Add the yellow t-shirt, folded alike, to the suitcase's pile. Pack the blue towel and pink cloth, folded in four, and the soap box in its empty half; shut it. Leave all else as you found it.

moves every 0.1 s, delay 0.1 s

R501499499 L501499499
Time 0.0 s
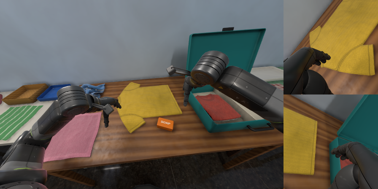C541 R549581341500600500533500594096t515488623i521606624m504606625r487607622l472604602e600559272 L458595326500600500467500406096t515512623i521394624m504394625r487393622l472396602e386591290 E519532

R500495498e501492498 L501495499e498495499
R500487498501500500500e502476495 L500488498501500500500e495483497
R500477497e502460491 L500478498e493471495
R501470497e501453489 L500471497e494465495
R501467498e498453490 L500468498e496463497
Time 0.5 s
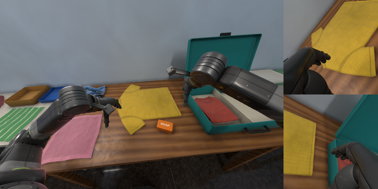C539 R550580344500600501533499594096t515488623i521606624m504606625r487607622l472604602e602553272 L459595330500600501467501406096t515512623i521394624m504394625r487393622l472396602e386588292 E519532

R501472499e497460491 L501472499e497468497
R501477500e497465493 L501476500e498471496
R501479500e497467493 L501477500e498473495
R501481500e497469493 L501480499e497473494
R501488499500500500500e498474494 L501486499e496477492
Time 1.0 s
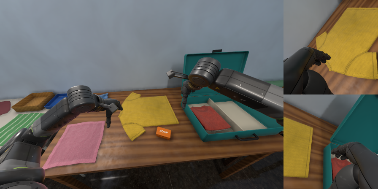C536 R553581351500600500533499594096t515488623i521606624m504606625r487607622l472604602e603548275 L462596336500600500466500406096t515512623i521394624m504394625r487393622l472396602e387587297 E519532

Re499485497 L501495499499500500500e497486494
R501500499
hold
hold
R501497499500500500500 L500497499
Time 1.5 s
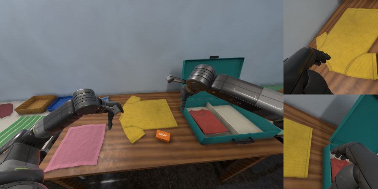C536 R553585352500600500533500594096t515488623i521606624m504606625r487607622l472604602e603549275 L462599338500600499466499406096t515512623i521394624m504394625r487393622l472396602e386587297 E519532

hold
B502497507
B506490520
B511482537
B516475551
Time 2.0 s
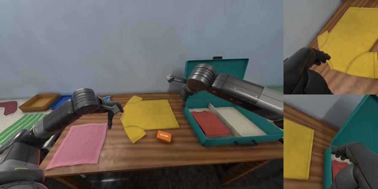C536 R554584352500600500533500594096t515488623i521606624m504606625r487607622l472604602e604549273 L463599338500600499466500406096t515512623i521394624m504394625r487393622l472396602e388587300 E519532

B520470562
B522466569
B523465572
B522468568
B520472560
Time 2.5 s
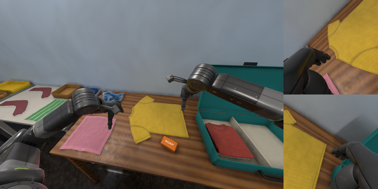C536 R553584352500600500533500594096t515488623i521606624m504606625r487607622l472604602e603548276 L462599338500600499466499406096t515512623i521394624m504394625r487393622l472396602e386587298 E519532

B516477548
B510483534
B505491519
hold
hold
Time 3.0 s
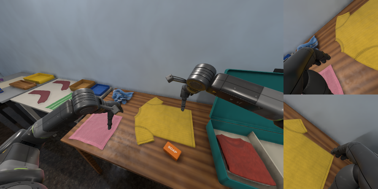C536 R553584352500600500533500594096t515488623i521606624m504606625r487607622l472604602e602548275 L462599338500600499466499406096t515512623i521394624m504394625r487393622l472396602e385587297 E519532

hold
L501499500
hold
hold
hold
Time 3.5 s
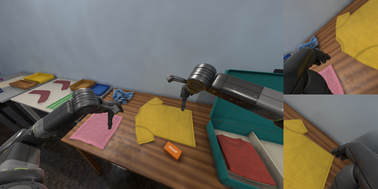C536 R554584352500600500533500594096t515488623i521606624m504606625r487607622l472604602e603548275 L462599338500600499466499406096t515512623i521394624m504394625r487393622l472396602e386587297 E519532

hold
hold
E490508
E467528
E440549
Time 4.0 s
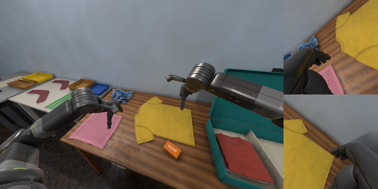C538 R549584355500600500530500596096t515488623i521606624m504606625r487607622l472604602e601548280 L458598337500600499470499405096t515512623i521394624m504394625r487393622l472396602e384587293 E517534

E426561
E436553
R501499499
hold
hold
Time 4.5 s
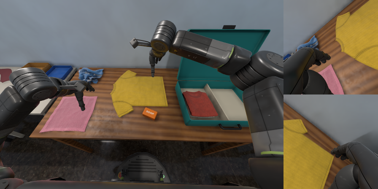C551 R512580367500600500501500600096t515488623i521606624m504606625r487607622l472604602e583544310 L430594324500600499498499400096t515512623i521394624m504394625r487393622l472396602e371582261 E500548

hold
hold
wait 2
R503503497t500502501i500499500m500499500r500499500l500499500 L504502500t500497501i500501500m500501500r500501500l500501500
R505508496t500508502i500496501m500498500r500497500l500498501 L507505500t500492502i500504501m500502500r500503500l500502501
R508512495t500502500m500499500 L510508501t500498501m500501500r500503500
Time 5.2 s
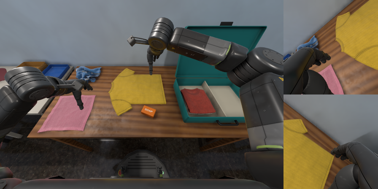C552 R511581366500600500501500600096t515491624i521604625m504605625r487605622l472603603e584544310 L430595324500600499499499400096t515509624i521396625m504395625r487395622l472397603e371583261 E500548

R509514495t500510502i500491502m500495500r500496500l500498502 L511510501t500490502i500509502m500505500r500504500l500502502
R510517494t500499500i500498500m500498500r500498500l500501500 L513512502t500501500i500502500m500502500r500502500l500499500
R510520494t500504501i500499500r500495500l500497502 L513514502t500498500i500501500r500505500l500503502
R511521493t500514501i500495501m500498500l500497502 L515515502t500488502i500505501m500503501l500503502
R512522492t500503499i500496500m500495500r500496500l500496502 L516517502t500498499i500504500m500505500r500504500l500504502
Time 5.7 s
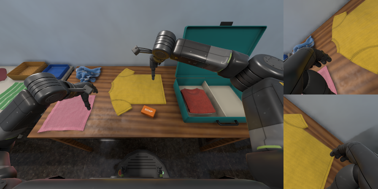C552 R515590364500600500501500600085t515500626i521597626m504602625r488599622l472600605e589549308 L436602325500600499499499400086t515501626i521403626m504398626r488401622l472400605e375588264 E500548

R513524492t500499499m500495500r500496500l501496502 L517518503t500500499r500504500l501504502
R514526492t500498499i500499499m500495500r500495500l500496502 L518519503i500501499m500504499r500505500l500504502
R514528491i500497499m500495500r500495500l500496502 L518519503t500498499i500503499m500505500r500505500l500504502
R514528491t500503500i500496500m500495500r500495500l500496502 L519520503i500504500m500505500r500505500l500504502
R514528491t500503500i500495500m500495500r500495500l500496501 L519521503t500496500i500505500m500505500r500505500l500504501
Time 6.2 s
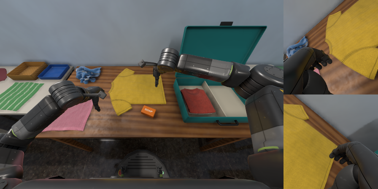C552 R521603361500600500501500600075t515502625i521591625m504594625r488592622l472593608e595556305 L444611327500600499499499400076t515499624i521409625m504406625r488408622l472407608e381596267 E500548

R514528491t500503500i500494500m500495500r500495500l500495501 L520521503t500495500i500506500m500505500r500505500l500505501
R514528491t500503500m500495500r500495500l500496500 L519521504t500495500m500505500r500505500l500504500
R515529491t500505500i500495500m500495500r500495500l500499499 L519521504501500500500t500495500i500505500m500505500r500505500l500501499
R514528491t500508500i500495500m500495500r500495500l499501499 L518520503t500495500i500505500m500505500r500505500l499499499
R514527491t500505500i500495500m500495500r500495500l499500498 L518520503t500495500i500505500m500505500r500505500l499500498
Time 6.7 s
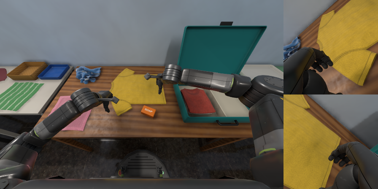C552 R528617357500600500501500600060t515509625i521583625m504586625r488584622l474583611e601562300 L453622329500600500499500400061t515492624i521417625m504414625r488416622l473417611e388603269 E500548

R512525491i500495500m500495500r500495500l499498498 L517518503t500495500i500505500m500505500r500505500l499502498
R512524492t500503500i500495500m500495500r500495500l499495498 L516518503t500496500i500505500m500505500r500505500l500505498
R511523493t500504500i500495500m500495500r500495500l500498499 L515516502t500496500i500505500m500505500r500505500l500502499
R510521493i500495500m500495500r500495500l500496500 L513515502t500496500i500505500m500505500r500505500l500504500
R509518494t500504500m500495500 L512513502t500496500m500505500
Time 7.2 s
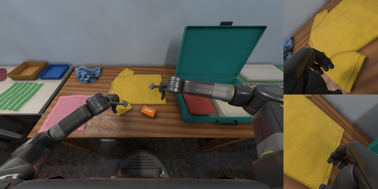C552 R534630353500600500501500600046t515515625i521574625m504577625r488575622l472577609e605568296 L461632331500600500499500400045t515484624i521426625m504423625r488425622l473423609e394609270 E500548

R508516494t500505500i500497500m500495500r500497500l500496500 L510512502t500496500i500503500m500505500r500503500l500504500
R507513495t500505500i500498500m500496500 L509510501t500496500i500502500m500504500
R505511496t500502500i500499500m500499500 L507508501t500496500
R503506497t500509498i500495499m500497499 L505504500t500492499i500505500m500502500
Rt500502500i500499500m500499500 Lt500499500i500501500m500501500
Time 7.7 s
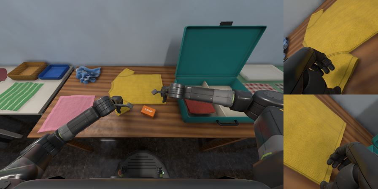C552 R537636351500600500501500600032t515523624i521570625m504572625r488573622l472574609e607571293 L464636332500600500499500400032t515477624i521430625m504428625r488427622l473426609e398611270 E500548

R500499499t500507499i500498500m500498500 Lt499500500i500499500
Rt500498501i500502501m500501501 Lt500502500
Rt500498500m500501500
hold
hold
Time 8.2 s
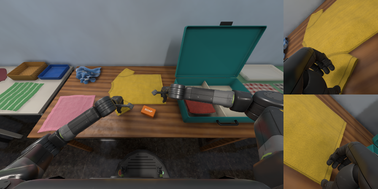C552 R537636351500600500501500600035t515522624i521571626m504572625r488573622l472574609e607571293 L464636332500600500499500400035t515478624i521428625m504429625r488427622l473426609e398611270 E500548

R500498499
L499498499
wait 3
R500501500 L500501499
R500503500 L500504500
R500506500 L499507500
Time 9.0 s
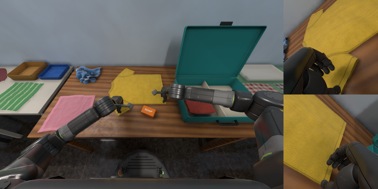C552 R537637352500600500501500600035t515522624i521571626m504572625r488573622l472574609e607571293 L464637332500600500499500400035t515479624i521428625m504429625r488427622l473426609e398611269 E500548

R500508500 L499508501
R500510501 L499510501
R500511501 L499510501
R501510501 L499510500
R501509500 L499509500
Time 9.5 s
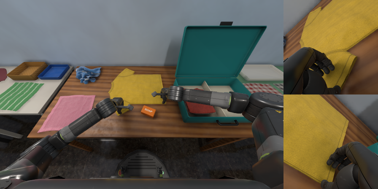C552 R537641352500600500501500600035t515522624i521571626m504572625r488573622l472574609e606573293 L464641332500600500499500400035t515479624i521428625m504429625r488427622l473426609e397612268 E500548

R501508500 L499508500
R500506500 L499506501
hold
hold
L500500499m500499500
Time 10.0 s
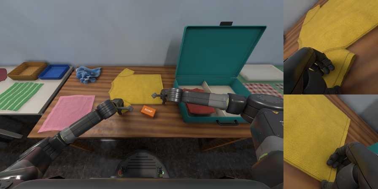C551 R537644353500600500501500600034t515522624i521571626m504572625r488573622l472574609e606574293 L463644333500600500499500400035t515478624i521428625m504429625r488427622l473426609e397613267 E500548

Ri500502499
hold
R500501500t500502500i500499500r500495500l500496500 Lr500504500l500504500
Rt501511498i500493500m500498500r500493500l500494500 L500501499t501489498i500506499m500503499r500506500l500506500
R500501500t502522494i500487498m500495499 Lt502477494i500512497m500506498
R500501499t503531489i500482495m500491498r500497500l500496500 Lt503469489i500517495m500509497r500503500
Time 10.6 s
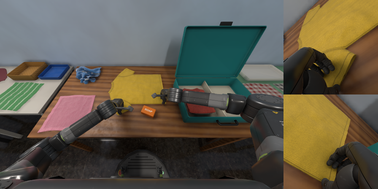C551 R537644353500600500501500600019t516533622i521565624m504569625r488567622l472569609e606574293 L463644333500600500499500400020t516468622i521434624m504431624r488432622l473431609e397613267 E500548

Ri500485496m500491498r500497500l500496500 Lt502476491i500514496m500508498r500503500l500503500
Rt501512496m500493499r500496500l500495500 Lt501487495i499510498m500506499r500504500l500504500
Rt500506498r500495500l500495500 Lm500505500r500505500l500505500
Rt500504499i499492498m500498500r500495500l500495500 Lt501490496i499511497m500504500r500505500l500505500
Rt500501501i499493499m500499501r500496500l500496500 Lt501490496m500504500r500505500l500504500
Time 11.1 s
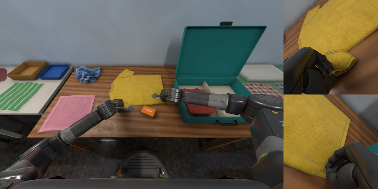C551 R537644353500600500501500600000t517547618i521558624m504560623r488560622l472562609e606575293 L464644333500600500499500400000t517454619i520440624m504441622r488439622l472437609e397613267 E500548

Rt499500501i499494499r500497500 Lt501492497i500511497l500503500
Rt500503499i500493498m500498500r500497500l500497500 Lt501489496i500513496m500503500r500503500l500503500
Rt500503499m500498500r500497500
Rt501504499i500495499m500498500 Lt501485494i500515495m500504499r500502500l500502500
Rt502512495i499491497m500496499l501499500 Lt502484492i499516494m500505498r500502500l500502500
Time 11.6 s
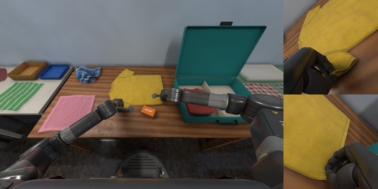C551 R537644353500600500501500600000t516546620i521555624m504558624r488556622l472558609e606575293 L463644333500600500499500400000t517454620i521440625m504443623r488443622l472441609e397613267 E500548

Rt502516492i499488495m500495498r500498500l501498500 Lt502483491i499517494m500505498r500502500l500502500
Rt503518491i499486494m500494498 L500501500t502482490i499518493m500505498r500502500l500502500
Rt504517491r500498500l500498500 Lt502481490
Rt504517491i499485494 Li499519493m501505499r500502500l500501500
Rt504518491i499484494m500496499r500498500l500498500
Lt501480490l500501500
Ri500483493m500495499r500498500 Li498520493m500505498r500501500l500502500
